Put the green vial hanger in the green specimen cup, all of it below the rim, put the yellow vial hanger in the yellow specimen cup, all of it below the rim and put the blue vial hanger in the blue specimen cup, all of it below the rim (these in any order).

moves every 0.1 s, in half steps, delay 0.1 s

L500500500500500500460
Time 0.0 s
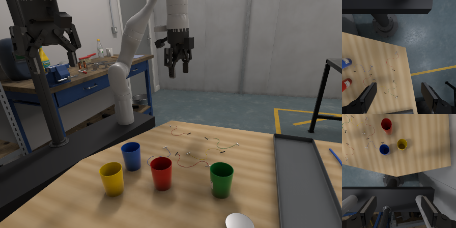C524 R428523380500600500444500417085e350450376 L506544438500600500556500583086e479461512

R491500500 L505506494500494500460
R478500500 L514516485500486500460
R458500499 L525534473500474500500
R437500499 L535550457500460500460
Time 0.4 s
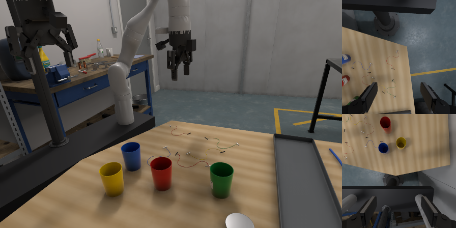C524 R425523380500600500444500417085e347450376 L508547436500600500549500587078e480462510

R436498498 L542560449500450500460
R451500499 L544564449500448500473
R469500500 L545568451498448499500
R482500500 L543574452498446499500
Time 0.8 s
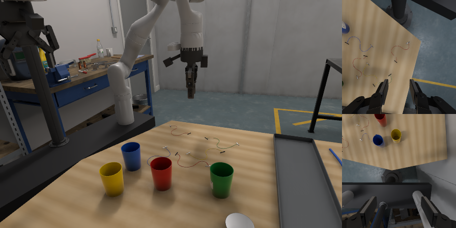C524 R412523380500600500444500417085e335449377 L518560425499600500514500599040e489469499

L540576453499446497500
L536580456501446498500
L533584463498446499500
L524578474498454499500
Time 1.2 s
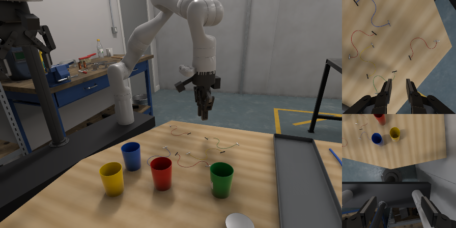C524 R411523380500600500444500417085e332449377 L526577415499600501472499596031e496478486

L512556486499468497500
L504530493499482497500
L501510498498492499500
hold
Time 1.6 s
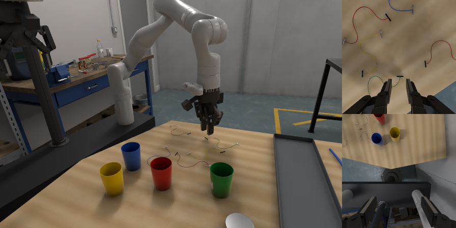C524 R411523380500600500444500417085e333449377 L529588413500600501452499588031e499483480

hold
hold
L498514504
L497528505
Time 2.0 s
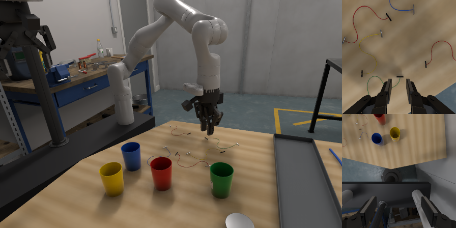C524 R411523380500600500444500417085e333449377 L528588412500600500452500588031e499483480

L497536505
L499530502
L500522500
L500512500
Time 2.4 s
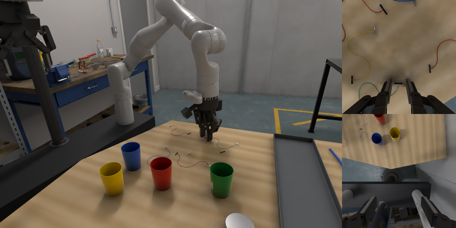C524 R411523380500600500444500417085e333449377 L528595413500600500452500588031e500484480

L500512500
hold
hold
L500512500500500500490
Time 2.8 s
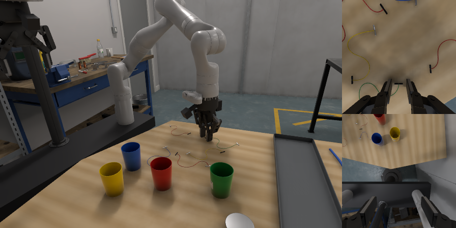C524 R411523380500600500444500417085e333449377 L528595413500600500452500588031e500484480

L500512500500500500490
L500512500500500500490
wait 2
L499514502500500500490
L499514502500500500490
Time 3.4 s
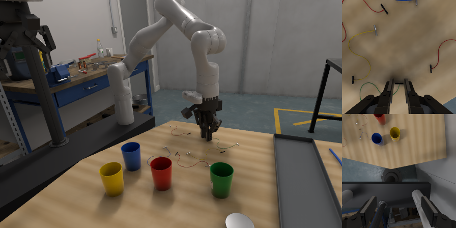C524 R411523380500600500444500417085e333449377 L528595413500600500452500588023e500484480

L499514502500500500490
L499514502500500500490
L500514500500500500481
hold
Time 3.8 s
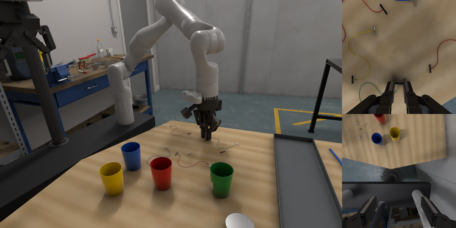C524 R411523380500600500444500417085e333449377 L528595413500600500452500588018e500484480

hold
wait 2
L505502498
L513486493
L528456485
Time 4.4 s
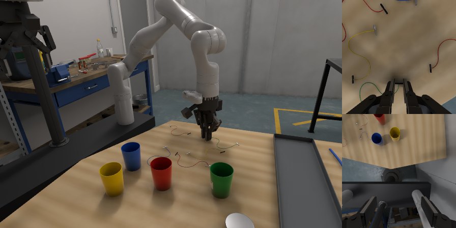C524 R411523380500600500444500417085e333449377 L529595413500600500452500588017e500484480

L544426475498500499500
L559412468495500497500
L568410463489500495500
L567406465482500491500
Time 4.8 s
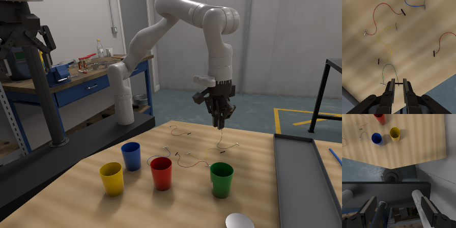C524 R411523380500600500444500417085e333449377 L539579407502600497452504588017e500485478

L560406470478500486500
L545404478472500484500
L525402486471500483500e477450567
L510404494469500482500
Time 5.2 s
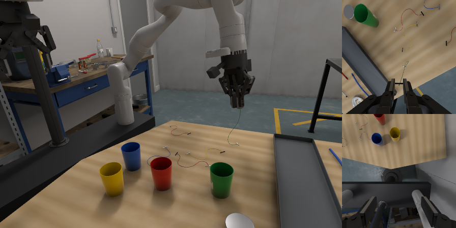C524 R411523380500600500444500417085e333449377 L551558402512597479454524585017e499482482

L497406492468500484500
L488410485468500484500
L483420476471500483500
L479442467474500485500
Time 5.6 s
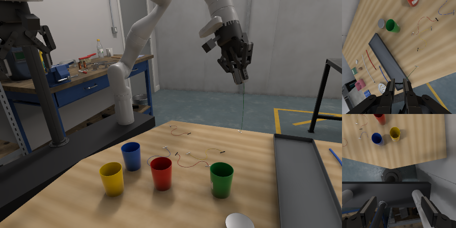C524 R411523380500600500444500417085e333449377 L550538399524587458458549577017e490470498

L477462457479500489500
L472484445486500493500
L466496435491500495500
L461500424
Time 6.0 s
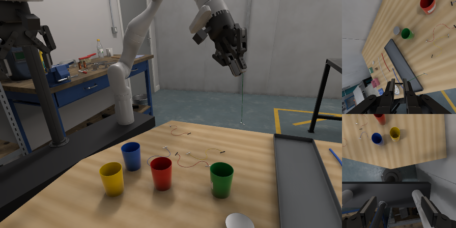C524 R411523380500600500444500417085e333449377 L544531388530579447462561569017e483465501

L462498417
L456500415
L456502415
L461502422
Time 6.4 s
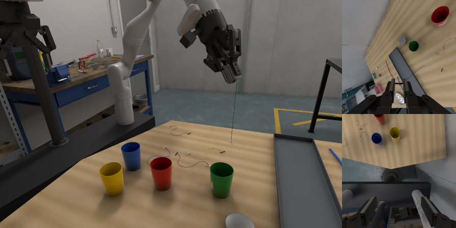C524 R411523380500600500444500417085e333449377 L535531370530578446462562569017e482467489

L467500429
L472500441
L475500449
L482500461
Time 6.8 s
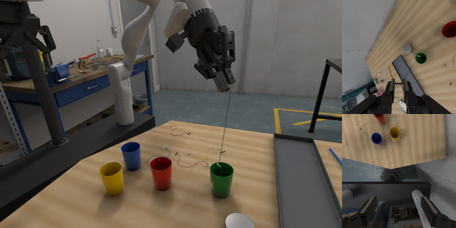C524 R411523380500600500444500417085e333449377 L528531355531578446462562569017e480471475

L484500469
L490500479
L493500487
hold
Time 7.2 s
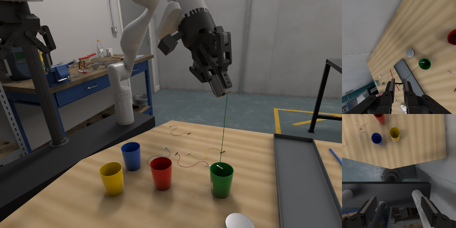C524 R411523380500600500444500417085e333449377 L525531349531578446463562569017e479474468

hold
hold
hold
hold
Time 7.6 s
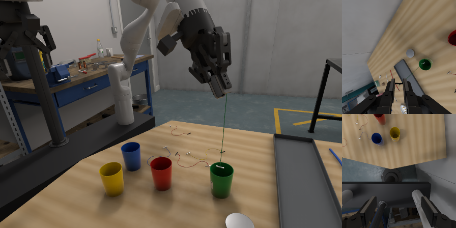C524 R411523380500600500444500417085e333449377 L525531349531578446463562569017e479474468

hold
hold
hold
hold
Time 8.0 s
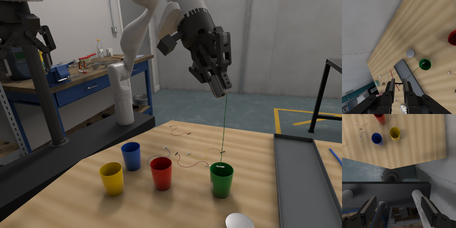C524 R411523380500600500444500417085e333449377 L525531349531578446463562569017e479474468

hold
hold
hold
hold
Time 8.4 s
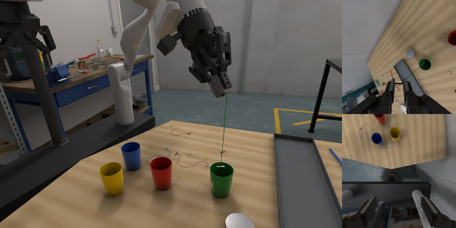C524 R411523380500600500444500417085e333449377 L525531349531578446463562569017e479474468

hold
hold
hold
hold
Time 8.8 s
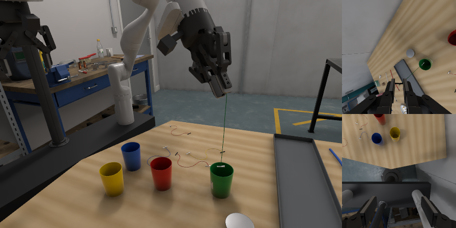C524 R411523380500600500444500417085e333449377 L525531349531578446463562569017e479474468

hold
hold
L502506501502500501500
L502516501504500502500
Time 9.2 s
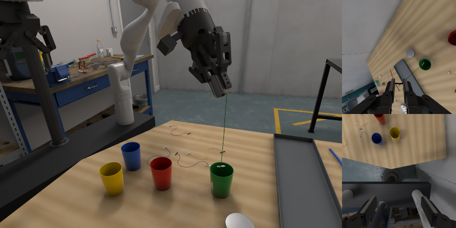C524 R411523380500600500444500417085e333449377 L525531349531578446463562569017e479474468

L501534498505500503500
L499548497507500504500
L497558496511500505500
L496564495512500506500
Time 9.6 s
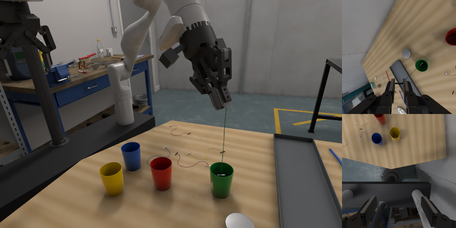C524 R411523380500600500444500417085e333449377 L525539349529582450461558572017e480476465

L491568495512500506500
L491568495511500505500
L496568495511500505500
L499570497512500506500
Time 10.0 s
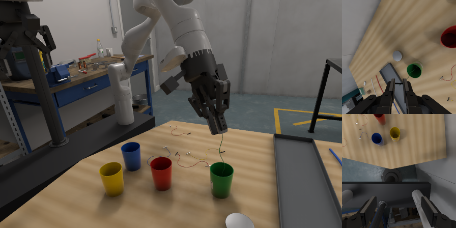C524 R411523380500600500444500417085e333449377 L523554348525587457459549577017e482482459

L503568499512500506500
L506562501511500505500
L513558502510500507500
L515552501508500506500
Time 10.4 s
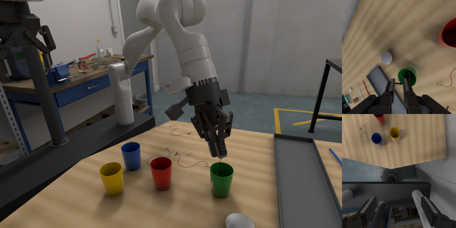C524 R411523380500600500444500417085e333449377 L524569348520592465456540581017e485491452

L516540504507500504500
L512530504
L506520501504500502500
L504514500504500502500
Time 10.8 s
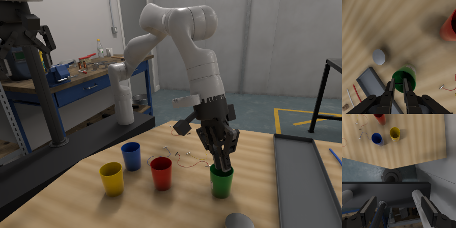C524 R411523380500600500444500417085e333449377 L527577348518593469456535582017e488498448

hold
hold
hold
hold
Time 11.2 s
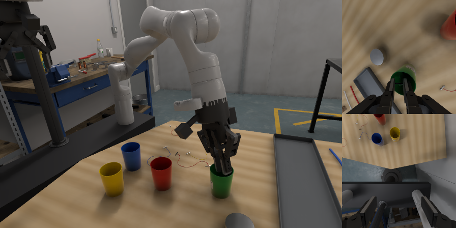C524 R411523380500600500444500417085e333449377 L528578348517594470455534583017e488500446

hold
L500500500500500500510
L500500500500500500505
hold
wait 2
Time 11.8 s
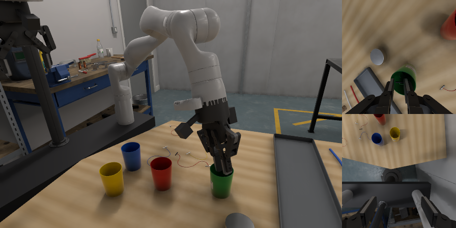C524 R411523380500600500444500417085e333449377 L528578348517594470455534583022e488500446

hold
hold
hold
hold
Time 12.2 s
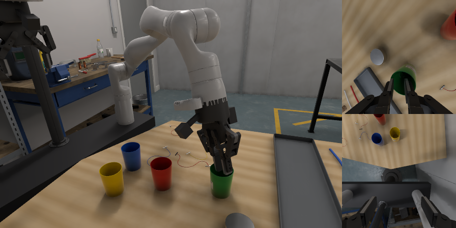C524 R411523380500600500444500417085e333449377 L528578348517594470455534583022e488500446

hold
hold
L500486500496492500500
L501466503490482502500
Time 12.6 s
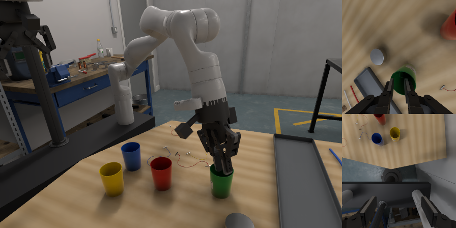C524 R411523380500600500444500417085e333449377 L528578348517594470455534582022e488500446

L504434509488470505500e494466524
L508418524491458513500
L513420549493450519500
L520434575496446521500
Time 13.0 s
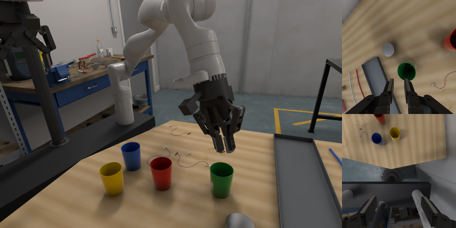C524 R411523379500600500444500417085e333449377 L529563352519593468433536565022e487493451

L528464595502444523500
L527492601507444526500
L527528601511444526500
L525556592511444526500
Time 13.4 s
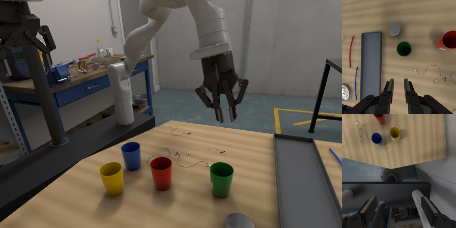C524 R411523379500600500444500417085e333449377 L534557372515596477407522530022e488485461

L520580575515442523500
L515594557515442519500
L505598534516446517500
L504590522515452514500
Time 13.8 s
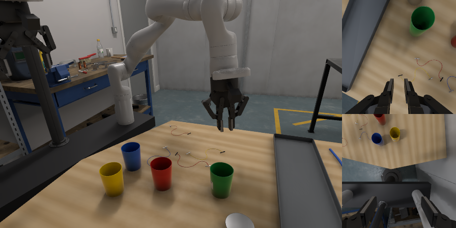C524 R411523380500600500444500417085e333449377 L538574387506599491401505488022e493488463

L500566509511466510500
L500540504509480505500
L502516501505492503500
hold
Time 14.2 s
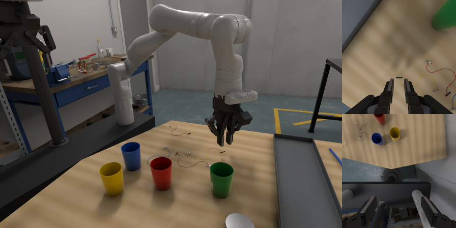C524 R411523380500600500444500417085e333449377 L539587389500600499406500465022e496498456

hold
hold
L500514500500498500508
L500528500500496500500
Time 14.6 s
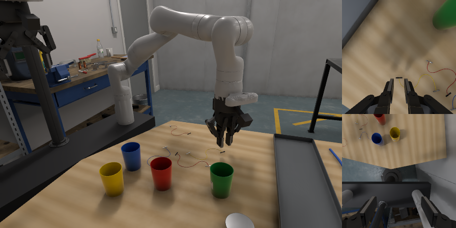C524 R411523380500600500444500417085e333449377 L539587389500600500406500465022e497499455

L500536500500496500500
L500530500
L500520500500498500500
L500514500
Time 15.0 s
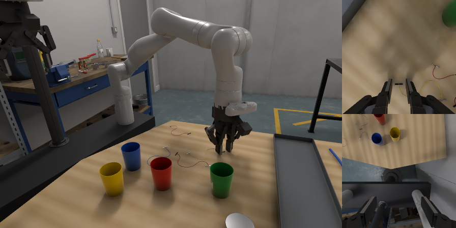C524 R411523380500600500444500417085e333449377 L538594389499600500407500463030e497500455

hold
hold
L500504500500500500470
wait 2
L500504500500500500500
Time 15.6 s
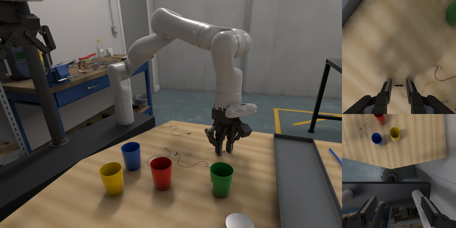C524 R411523380500600500444500417085e333449377 L539595389500600500407500462030e497501455

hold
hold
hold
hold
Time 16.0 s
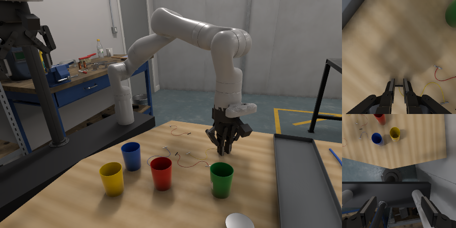C524 R411523380500600500444500417085e333449377 L539595389500600500407500462017e497500455

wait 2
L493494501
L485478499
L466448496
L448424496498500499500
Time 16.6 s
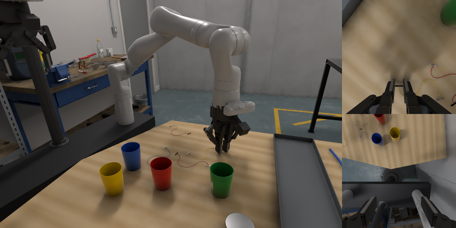C524 R411523380500600500444500417085e333449377 L536592389500600500407500462017e497499455

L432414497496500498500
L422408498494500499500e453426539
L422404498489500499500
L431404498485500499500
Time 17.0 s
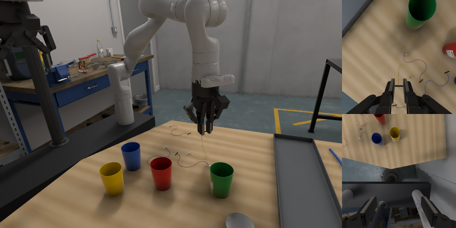C524 R411523380500600500444500417085e333449377 L521572389501600496407499462018e487485461

L451406499483500498500
L470404502481500497500
L482404500479500498500
L487406495479500498500
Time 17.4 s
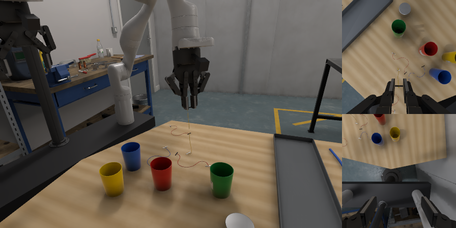C524 R411523380500600500444500417085e333449377 L511551389504598482407497462017e477470473

L484412487479500496500
L476418481479500496500
L465438475483500498500
L457460469487500498500
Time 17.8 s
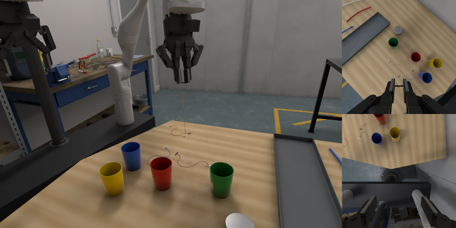C524 R411523380500600500444500417085e333449377 L506532386506594467407493463017e470463483

L447482459492500498500
L437494452494500499500
L429500446
L422500442
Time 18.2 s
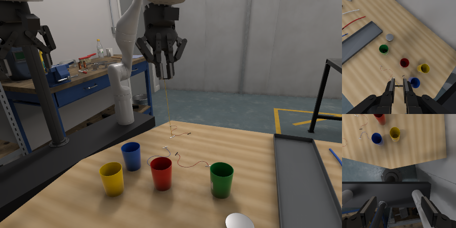C524 R411523380500600500444500417085e333449377 L494529376507592462407492464017e465461482

L417500437
L419502438
L426502442
L434500448
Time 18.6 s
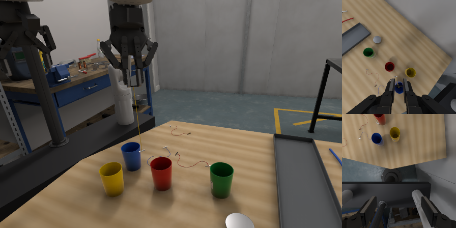C524 R411523380500600500444500417085e333449377 L476529363507592462407491464017e460463472

L443500457
L453500465
L463500472498500499500
L471500478
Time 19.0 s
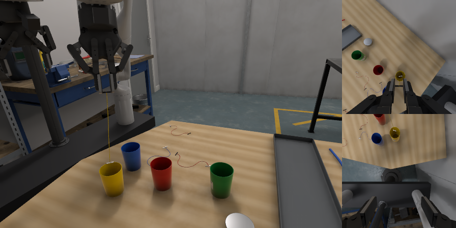C524 R411523380500600500444500417085e333449377 L465529354507592461407492464017e455466463

L480500485
L491500491
L496500495
hold
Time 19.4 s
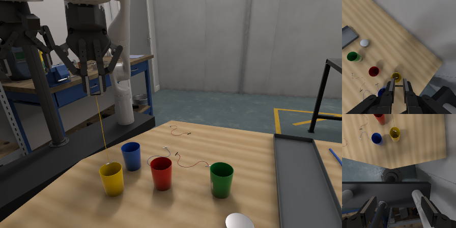C524 R411523380500600500444500417085e333449377 L461529351507592461407492464017e453467460

hold
hold
hold
hold
